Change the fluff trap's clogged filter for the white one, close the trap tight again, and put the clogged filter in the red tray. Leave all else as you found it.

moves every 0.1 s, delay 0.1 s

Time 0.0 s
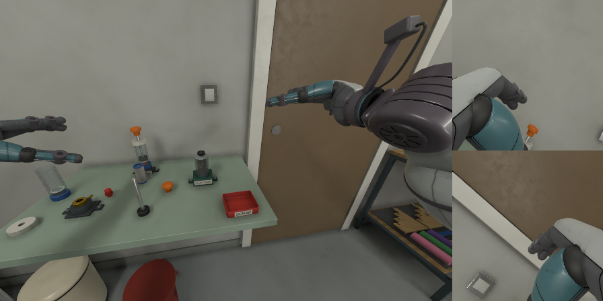C525 R541510356425515564564494577119t521486652i530630654m506630655e644582273 L401533336556523579568541440119t521513652i530370654m506370654e386642241

hold
R500498500 L500499500
R500495499e491506505 L500495500e497494497
R500490499e485509507 L500490499e495488494
R499485499e482506507 L500485499e495483493
R500481499e483499506 L499482499e496480494
R500477499e483494506 L500477500e495477496
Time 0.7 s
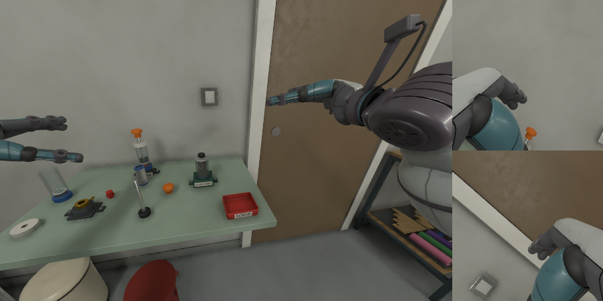C525 R541509357425515564564494577119t521486652i530630654m506630655e639587277 L401533337556523579568541440119t521513652i530370654m506370654e385641241

R500474500e483491507 L500473500e493474498
R500470501501500500500e482487509 L500470500e492471501
R499473501e486486506 L500473499e495474500
R500475500e488485505 L500475500501500500500e497476499
R500478499e490486503 L500479500e499479498
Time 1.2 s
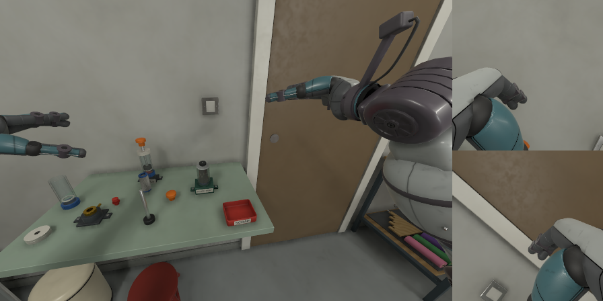C525 R541507360425514564564494577119t521486652i530630654m506630655e631593283 L401531340556523579568541440119t521513652i530370654m506370654e382639243

R500480499e491487502 L500480500e500480498
R500479500e491486502 L500479500e500479500
R500478500e491485502 L500478500e499478500
R500479500e492484501 L500479500e500478499
R500478500e492484501 L500478500e500478499
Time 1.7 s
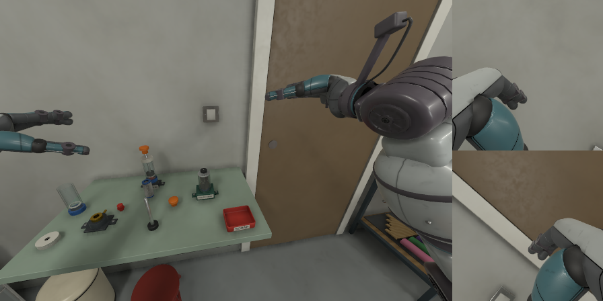C525 R541506362425514564564494577119t521486652i530630654m506630655e626597287 L401530342556522580568542440119t521513652i530370654m506370654e381639245

R500477500e491483501 L500477499e501478499
R500476500e491482501 L500476499e500477500
R500478500e492483499 L500478500e501478499
R500476499e492482500 L500477500e501477499
R499476499e491481499 L500476499e501476499
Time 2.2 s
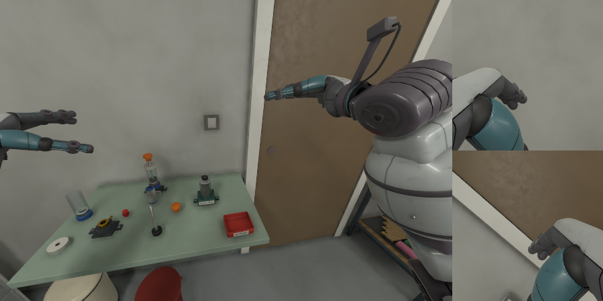C525 R541507365425514564564494577119t521486652i530630654m506630655e622600290 L401530345556522580568542440119t521513652i530370654m506370654e381640248

R499475499e491481499 L500475499e502476499
R500476499501500500500e491481497 L500476499e503476498
R500477500e491482496 L500477500e504477497
R500476500e490481496 L500476500e504476497
R500476499e490480495 L500476500501500500500e505476496
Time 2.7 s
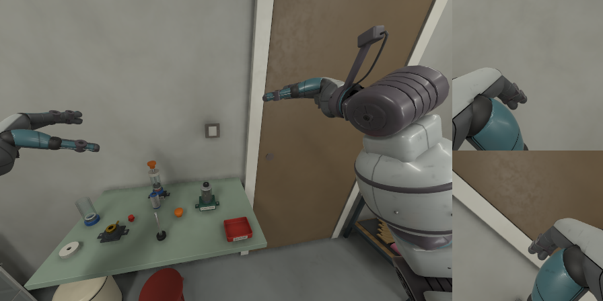C525 R541508369424514564564493577119t521486652i530630654m506630655e618604294 L402532350556522580568542440119t521513652i530370654m506370654e382641252

R500478499e490481494 L500478499e506477495
R500479500e489483493 L500479499e506478495
R500479500e487483493 L500479499e506477496
R500481501e486484491 L500480501e506477495
R500486501e486487488 L500485501499500500500e509479492
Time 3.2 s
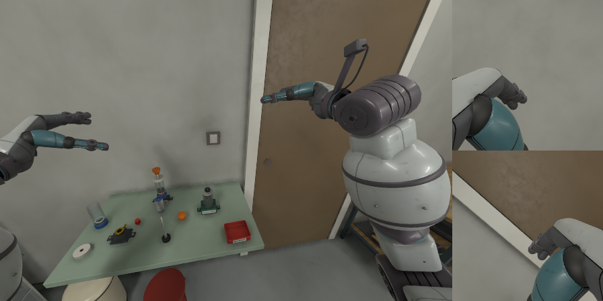C525 R542510377424514564564493577119t521486652i530630654m506630655e613609298 L402534357557521580568543441119t521513652i530370654m506370654e386643258

R500490502499501500500e486490484 L500490501e511482489
R500497503e485497489 L500496502499500500500e508489490
R500502503499500500500e486503496 L500501503498500500500e503495495
R500506504e491506501 Le499500499
R500499502500500500500 L500499501
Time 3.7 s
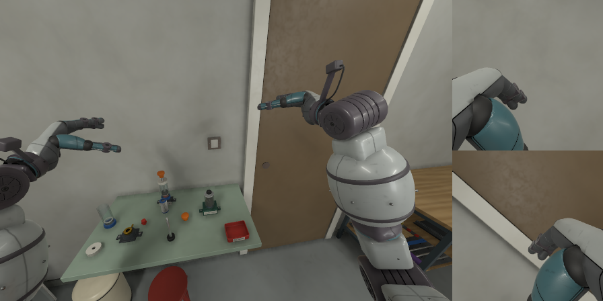C524 R542518387425515564564494577119t521486652i530630654m506630655e606616301 L402541367557523579568541440119t521514652i530370654m506370654e390647262

R500496499
hold
hold
hold
Ri501500500m501500500
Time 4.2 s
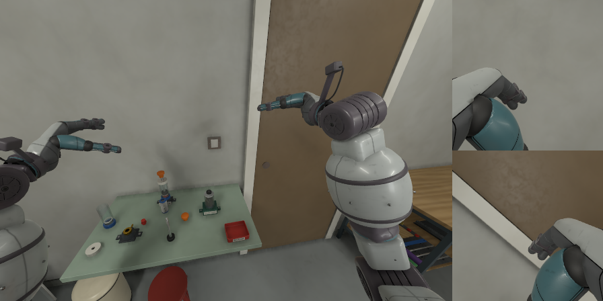C524 R542517387425515564564494577119t521486652i530630654m506630655e605617301 L402541367557523579568541439119t521514652i530370654m506370654e390646262

Ri503500500m502500500
Ri503500500m503500500
hold
hold
hold
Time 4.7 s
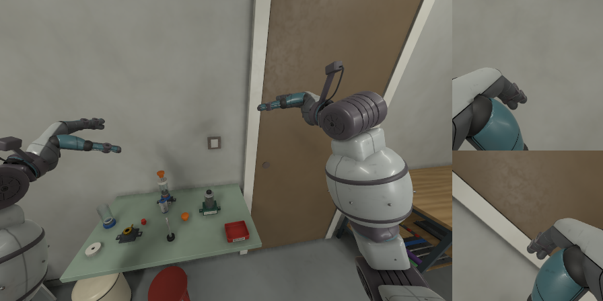C525 R542517387425515564564494577119t521486652i533629654m509630655e605616301 L402541367557523579568541439119t521514652i530370654m506370654e390646262

hold
R492509504497499496500t500501500i501496501m500499500 L497510498499499500500t500499500i500501500m500501500
R483520507494499491500t500504501i501493501m500496500 L493522495496499500500t500496501i500504501m500504500
R475531511492498487500t500507501i500491500m500492500 L490534493494498500500t500493501i500507501m500508500
R471535512491498485500t500509501i500490500m500490500 L488539492493498499500t500491501i500509501m500510500
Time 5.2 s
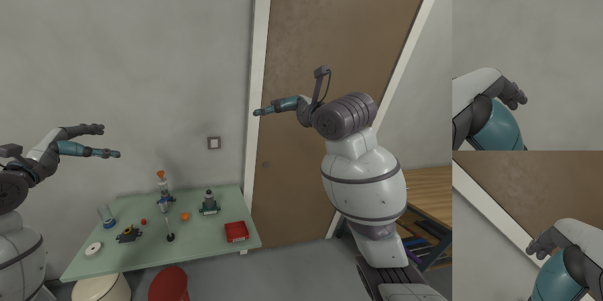C525 R539522388425521563563494577118t522488652i534625655m509629654e605616302 L401545366556525579569540439119t522512652i530373654m506371654e390648258

R469539513490497485500t500510500i500490500m500489500 L487544491493498499500t500490500i500510500m500511500
R468539513489497484500t500510500i500490500m500490500e496487511 L487544491492498499500t500490500i500510500m500510500
R468539514489497484500t500510500i500490500m500490500e494485513 L487545491492498500500t500490500i500510500m500510500
R468539514489498483500t500511500i500490500m500490500 L487545492492498500500t500489500i500510500m500511500
R468541514489497483500t500511500i500490500m500489500 L487546492492498500500t500489500i500510500m500511500
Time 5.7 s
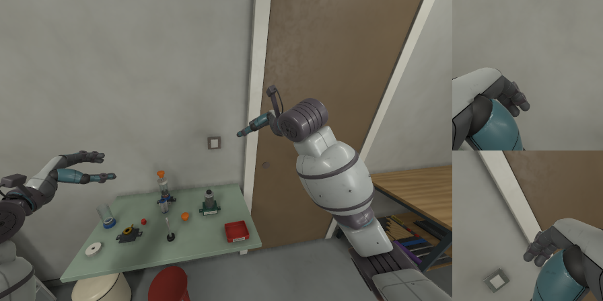C525 R522544395433554552557492582083t522505653i534606655m509611654e603611307 L394569361553535577572530437084t522495653i530391655m506390654e394655241

R467540514489497484500t500511500i500490500m500489500 L487545491492498499500t500489500i500510500m500511500
R467540515489497484500t500510500i500495500m500490500 L487545491492498499500t500490500i500510500m500506500
R467541515489497484500t500503500i500496500m500495500e480486517 L487545491492498500500t500498500i500504500m500505500
R467540514490497483500t500502500m500496500 L487545491492498500500t500498500i500503500m500504500
R467541514490498483500t500499500i500499500m500499500 L487546491492498499500t500502500m499500500
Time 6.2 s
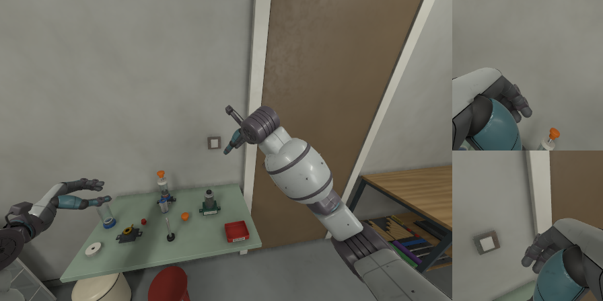C525 R507567402451579536551492586057t522518653i534595655m509596655e594605314 L387593356551545574574521436058t522482653i530404655m506403655e399659224

R466541515489498484500t500510499i500495499m500494499 L487545492492498499500t500490499i500509499m500503499
R466541515489497484500t500501500i500499500m500499500 L487545492492498500500t500499500i500501500m500501500
R466542515489497484500t500504500i500499500m500499500e469483516 L486546492491498500500t500498500i500500499
R466543514490497484500t500498500i500502500m500502500e476471518 L487546491492498499500i500496500
R468542514490498484500i500502500e480461520 L487544491492498499500
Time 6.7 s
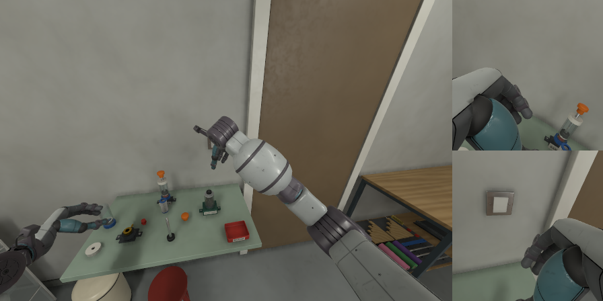C525 R490589409475595517545496589050t522523653i534593654m509593654e579598323 L381617351549554568577511437052t522478653i530407654m506405654e403661211

R470544514491498485500e473469516 L488544491492498500500
R474548513492498487500e467488509 L489539493493498500500
R477550510493498490500e467502503 L490534494494498500500
R484550507496499493500e476511499 L492526495495498500500
R490546504498499496500e485514496 L495518496497499500500
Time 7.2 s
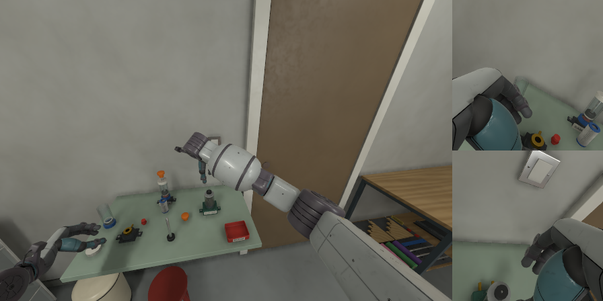C525 R478614415498600501541500591053t522521653i534595654m509594654e564587329 L375638347547562563579503438053t522478653i530405654m506405654e406661202

R496538501e494515495 L497512498498500500500
R499526500 L498508498498500500500
R500514500 L499504499
R500505500
hold
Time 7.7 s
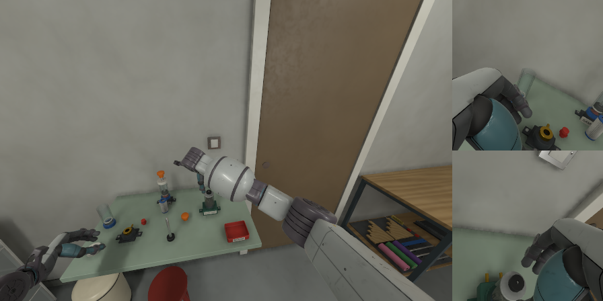C525 R476628415500600500540500591053t522521653i534595654m509594654e560593327 L373643346547564561579500439053t522478653i530405654m506405654e406661200

hold
R503510506t500502500i500499500m500499500
R505519512t500505500i500495500m500496500
R506524512
R504520509500500500500t500504500i500496500m500496500
R502516505t500503500i500496500m500496500
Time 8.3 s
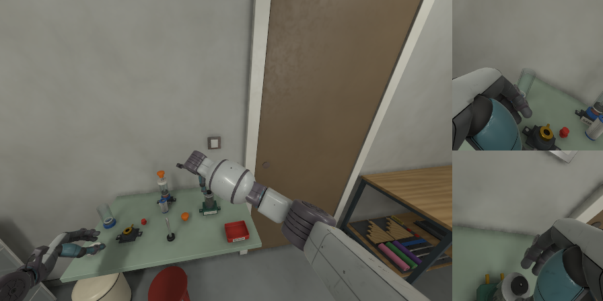C525 R478634419500600500540500591045t522525653i534591654m509591654e559595327 L373643346547564561579500439053t522478653i530405654m506405654e406661200

R501513502t500503500
R500511500t500509498i500496499m500496499
R501510500t499499500i500499500m500500501
R500507500t500502500i500499500m500499500
Rt501515497i499493499m500493498
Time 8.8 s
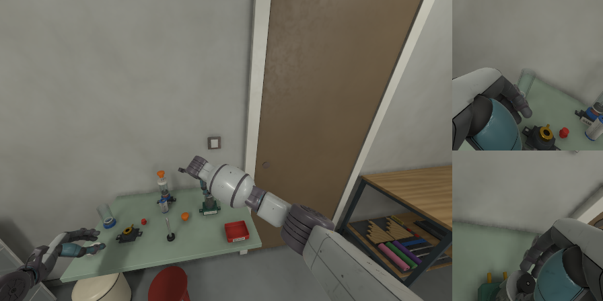C524 R478640420500600500540500591034t521532652i534586654m509586654e559598326 L373643346547564561579500439053t522478653i530405654m506405654e406661201

Rt503527492i498486496m500486495
Rt502521494i499490497m500489496
R501505501t501514497i500497499m500493497
R500500501t501506499i500500501m500496499e502497502
R500496500t500501500i500503501m500499500e502495503
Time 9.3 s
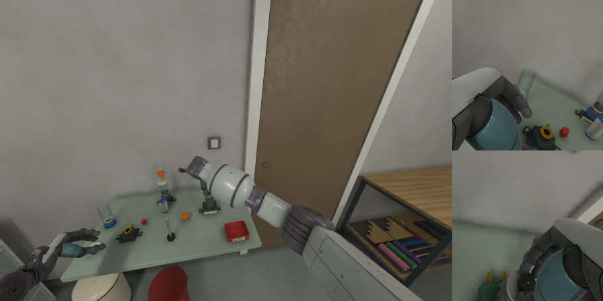C524 R478641420500600500540500591030t522534652i533582653m509586654e559598326 L373643346547564561579500439053t522478653i530405654m506405654e406661201

R500495500t500498501i500503501
Rt500497501i500504501m500500499
Rt500496501m500501500
Ri500502500
Rt500502500i500498500m500500501
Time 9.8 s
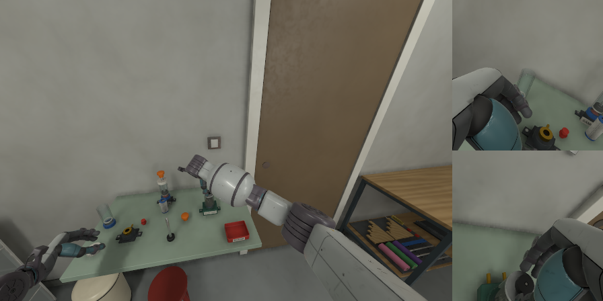C524 R478639420500600500541500591036t521530653i533586655m509586654e559597326 L373642346547564561579500439053t522478653i530405654m506405654e406661200

Rt500506500i500495500m500496500
Rm500495500
Rt500505500i500495500m500495500
Rt500499500i500495500m500495500
Ri500495500m500495500
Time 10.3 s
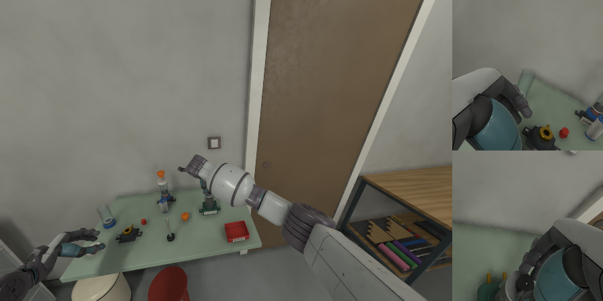C524 R478639420500600500540500591026t521534654i533580655m509581654e559597326 L373642346547564561579500439053t522478653i530405654m506405654e406661200

Ri500495500m500495500
Ri501500500m500495500
Ri500501500m500495500
Rm500495500
Rt500503500i500498500m500500499
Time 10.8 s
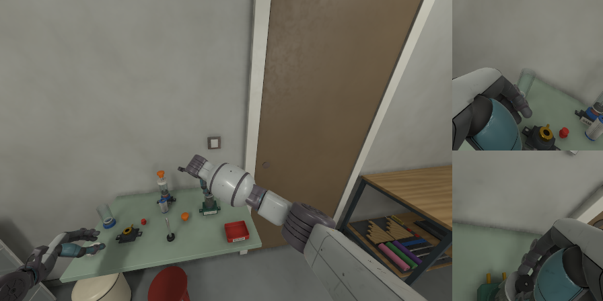C525 R478639420500600500541500591024t521532654i534578655m509574655e559597326 L373642346547564561579500439053t522478653i530405654m506405654e406661200

Rt501512498i499493499m500496498
Rt502520495i499490497m499492496
Rt502521494i498489496m499491496
R500500500500498500500t502521494i498489496m499490496
R500500501500490500500m500491496
R500500501500479500500
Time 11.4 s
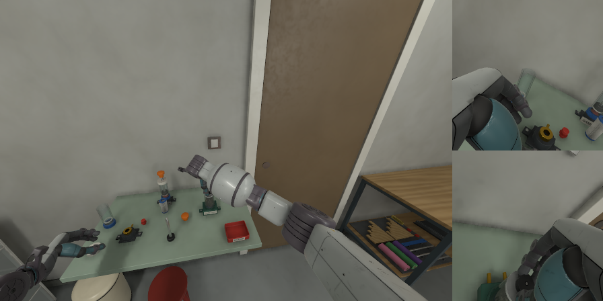C525 R478639420500600500538500592019t521535653i533576655m508573654e560597326 L373643346547564561579500439053t522478653i530405654m506405654e406661200

R500500500500466500500t502522493i499488496m500491496
R500500500499456501500t503525492i498487495m499490495e539496496
R500500500499452501500t503528491i498485495m499488495
R500500500499451502500t503529490i497484494m499487494e532490498
R500500500500453502500e524486501
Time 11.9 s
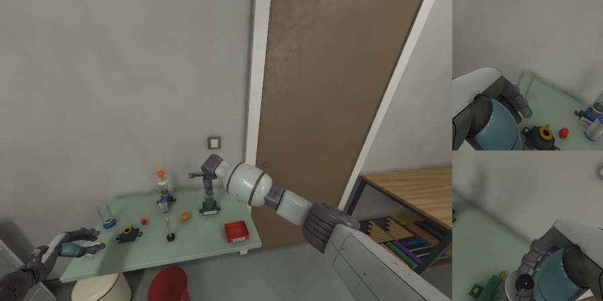C525 R478639420502600500473500596018t522536653i534576655m508573654e574596325 L373642346547564561579500439053t522478653i530405654m506405654e406661200

R500500499500456502500t502528490e517477505
R501500499499459501500e509469508
R501500500499462501500e500470510
R501499500499464501500
R501499500499468501500
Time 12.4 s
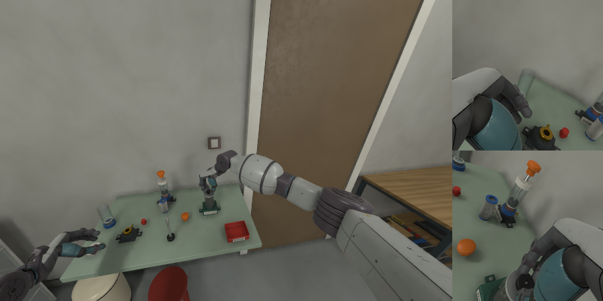C525 R478639420501600501416500554018t522537653i534577655m508573654e581584327 L373643346547564561579500439053t522478653i530405654m506405654e406661200

R501499499499472501500e478500505
R501499499499483501500
R501499499499493500500
Rt500524492i497484495m500489495
Rt500519494i498486495m500491496
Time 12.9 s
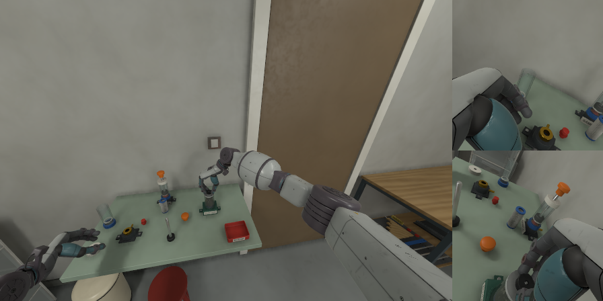C525 R478639420500600500403500524018t522537653i534577655m508573654e574583329 L373643346547564561579500439053t522478653i530405654m506405654e406661200

Rt500516496i498489497m500493497
Rt500506499i500496499m500497499
Rt501500500i500501500m500499500
Rm499500500
Rt500499499m500500499
Ri500500499m500500499
Rt500497499i500502499m500502499
